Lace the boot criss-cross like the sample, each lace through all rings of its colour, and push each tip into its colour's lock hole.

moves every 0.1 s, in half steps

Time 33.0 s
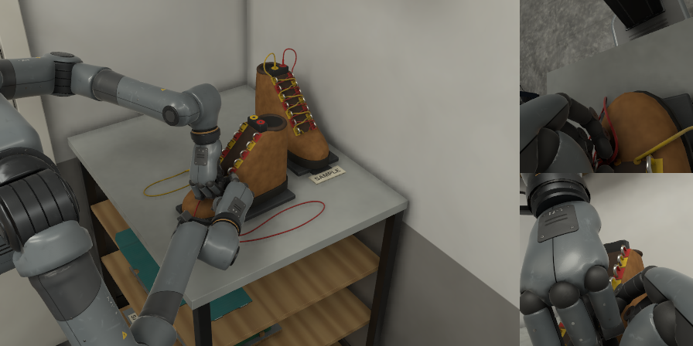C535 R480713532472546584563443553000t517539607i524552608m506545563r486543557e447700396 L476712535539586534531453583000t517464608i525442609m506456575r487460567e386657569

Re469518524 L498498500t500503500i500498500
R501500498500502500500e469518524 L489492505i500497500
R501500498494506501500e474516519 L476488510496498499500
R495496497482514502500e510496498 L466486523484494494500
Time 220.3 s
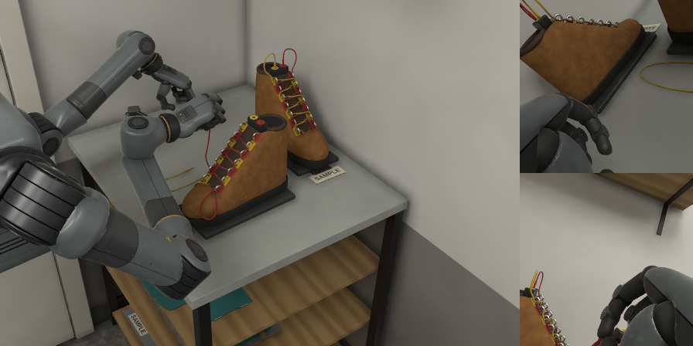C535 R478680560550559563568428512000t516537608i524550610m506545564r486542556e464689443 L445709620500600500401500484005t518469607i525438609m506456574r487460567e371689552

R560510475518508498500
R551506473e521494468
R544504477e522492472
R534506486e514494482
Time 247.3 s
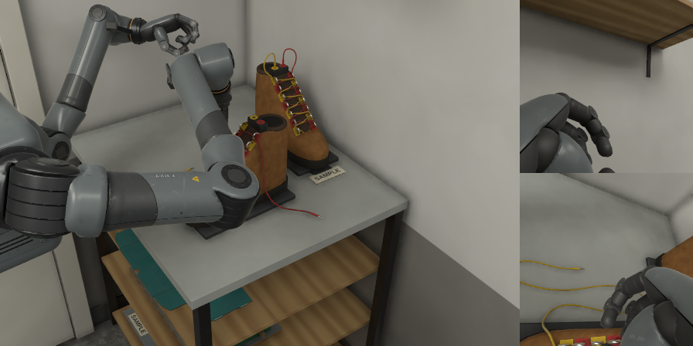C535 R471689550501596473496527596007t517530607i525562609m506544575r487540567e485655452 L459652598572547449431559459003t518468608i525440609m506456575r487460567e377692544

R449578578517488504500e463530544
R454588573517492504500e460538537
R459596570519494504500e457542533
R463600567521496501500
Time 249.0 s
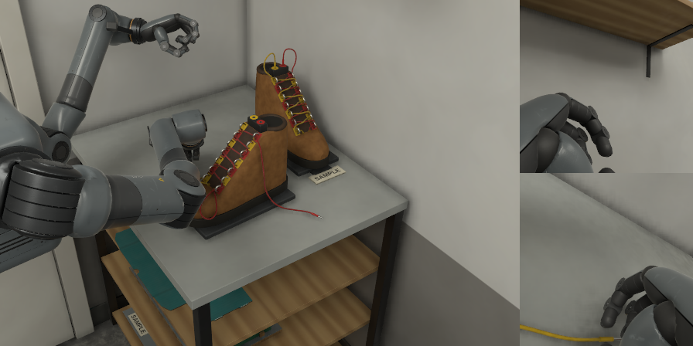C535 R453733583500600500486500599007t517530607i525562609m506544575r487540567e461670470 L459652598571548449431559459003t518468608i525440609m506456575r487459567e377692544

R508512517
R501506506
R500508500
R500512498
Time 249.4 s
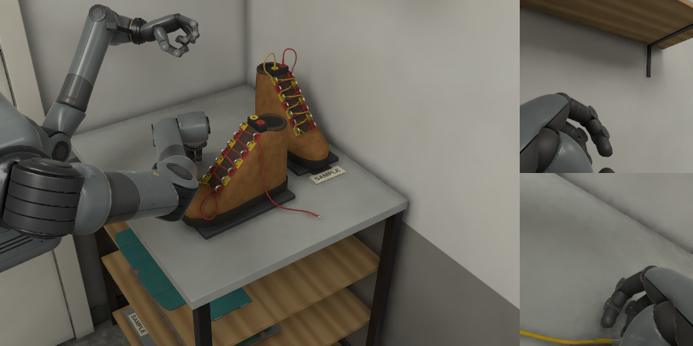C535 R453735585499600500486500599007t517530607i525562609m506544575r487540567e458669473 L459652598572547449431559459003t518468608i525440609m506456575r487460567e377692544

hold
R500504500
R500502500
hold
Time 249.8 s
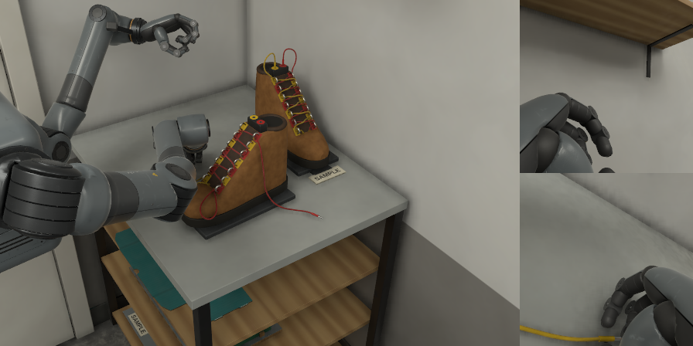C535 R453736585499600500486500599007t517530607i525562609m506544575r487540567e457670473 L459652598571547449431559459003t518468608i525440609m506456575r487460567e377692544

hold
hold
R500502500
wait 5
R500502498t501501501
R499502496500500498500t500506500i499495500
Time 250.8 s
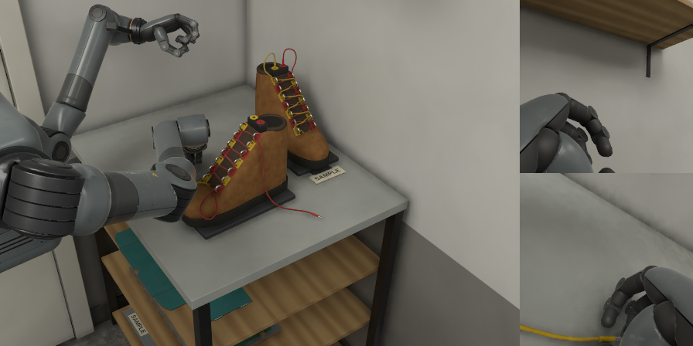C535 R453736585500600500486500599006t517531607i525562609m506544575r487540567e457670473 L459652598571547449431559459003t518468608i525440609m506456575r487459567e377692544

hold
R498502500i500495500
Ri499495500
Rt500502500
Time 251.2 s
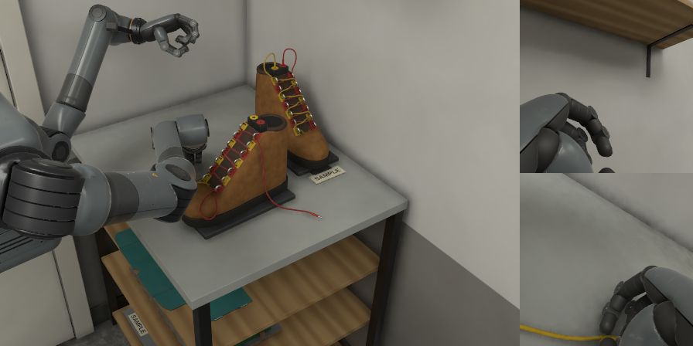C535 R453736585500600500486500599000t517536607i525556609m506544575r487540567e457670473 L459652598572547449431559459003t518468608i525440609m506456575r487459567e377692544

Rt500502500i499495500
Rt500503500
Rt500499500i500500501
Rt501501499i500498498m500500499r500500499
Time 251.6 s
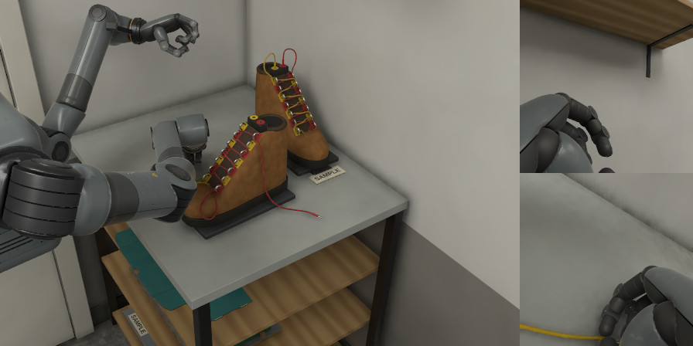C535 R453736585500600500486500599000t517537607i524553609m506544575r487540567e457670473 L459652598572547449431559459003t518468608i525440609m506456575r487459567e377692544

Rt501504498i500496497m500500497r500500497
Rt501506497i499494496
Rm500500497r500500497
Rt501506498m500500497r500500497
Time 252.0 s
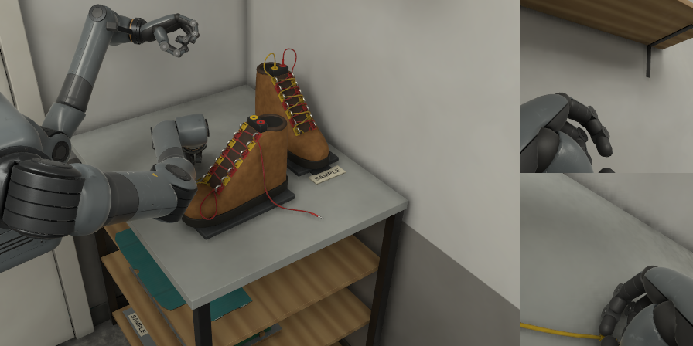C535 R453736585500600500486500599000t517538606i524552608m506544571r487541563e457670473 L459652598572547449431559459003t518468608i525440609m506456575r487460567e377692544

Rm500500497r500500497
Rm500500497r500500497
Rm500500497r500500497
hold
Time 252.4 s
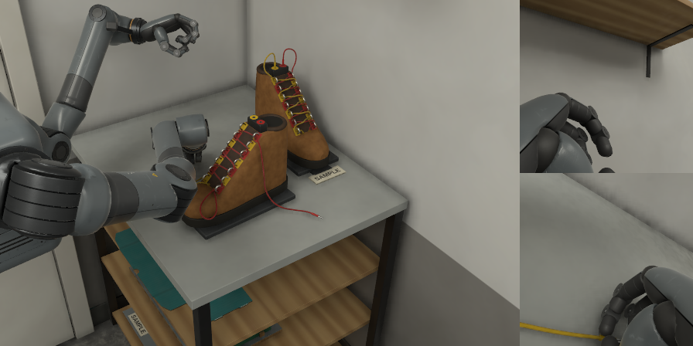C535 R453736585500600500486500599000t516538607i524552609m506544567r487541559e457670473 L459652598571547449431559459003t518468608i525440609m506456575r487460567e377692544

Rm500500497r500501498
R500500500t501503499i500496498m500500499
Rt500501500i500499500m500500501r500500501
Rt500499500i500501500
Rt500498500i500502500
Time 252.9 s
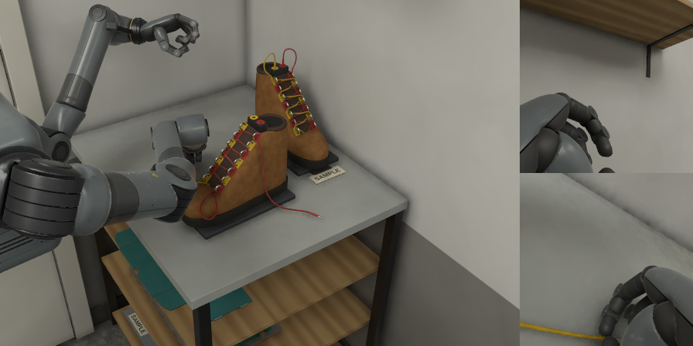C535 R453736585500600500486500599000t516538607i524553609m506544567r487541559e457670473 L459652598571547449431559459003t518468608i525440609m506456575r487460567e377692544

Rt500497500i500503500
Rt500497500i500503500
Rt501494500i501509500m500500503r500499502
Rt501494500i501510500m500500505r500499505
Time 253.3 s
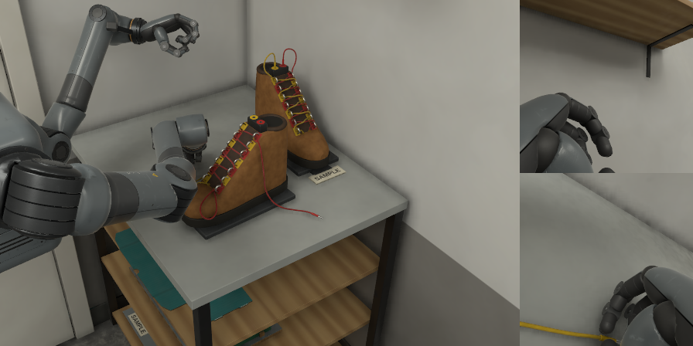C535 R453736585500600500486500599000t516534607i525557608m506544568r487541560e457670473 L459652598571547449431559459003t518468608i525440609m506456575r487460567e377692544

Rt501496501i501509501m500500505r500500505
Rt500499501i500502501m500500504r500500504
Ri500501501m500500503r500500503
R500498500t501503499i500497499r500500501
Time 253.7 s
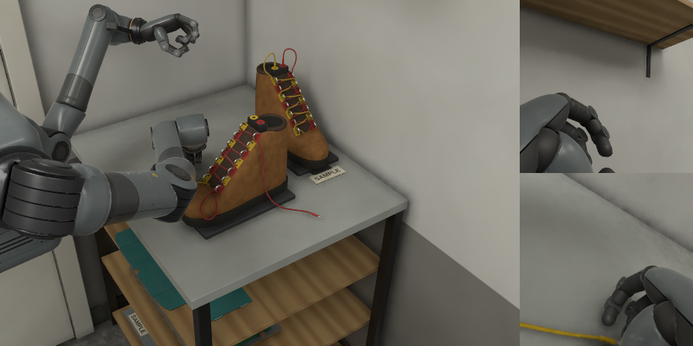C535 R453736585500600500486500599007t517530607i526564609m506544574r487540566e457670473 L459652598571547449431559459003t518468608i525440609m506456575r487459567e377692544

R500496498t501505498i500495498m500500498r500501498
Rt501505498i500495498m500500497r500500497
Rt500498501i500501501m500500501r500500501
hold
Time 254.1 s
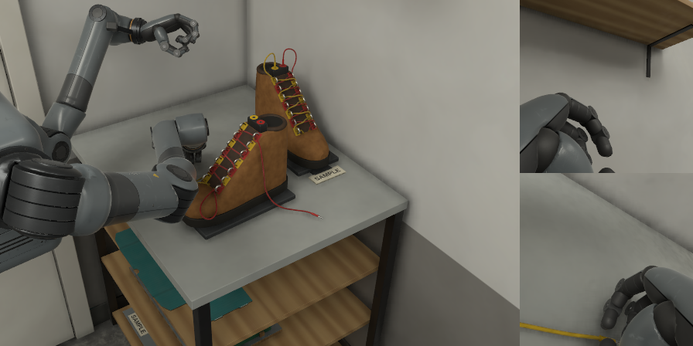C535 R453736584500600500486500599003t518533607i525561608m506544573r487540565e458670473 L459652598571547449431559459003t518468608i525440609m506456575r487460567e377692544

hold
R505492503r500500501
R510484506
R517482510e503478514
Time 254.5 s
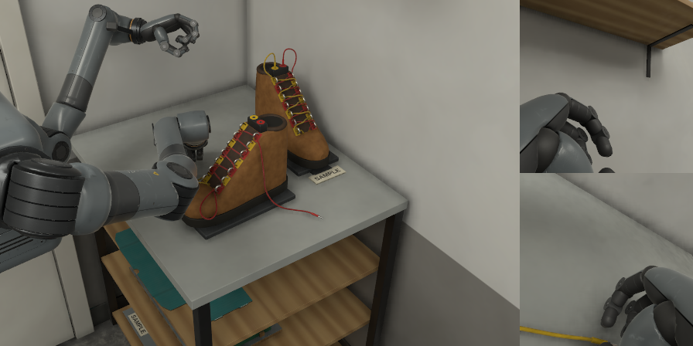C535 R455734585500600500486500599006t518531607i525562609m506544575r487540566e458669473 L459652598571547449431559459003t518468608i525440609m506456575r487459567e377692544

R522486515500500502500e501468520
R520492514e496474519
R513500509e493484514
hold
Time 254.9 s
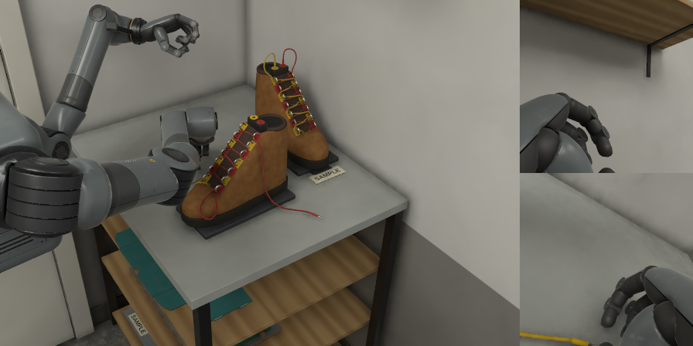C535 R458733588499600500486500599006t518531607i525562609m506544575r487540566e457664477 L459652598571547449431559459003t518468608i525440609m506456575r487460567e377692544

R502500500
hold
R502500500
hold
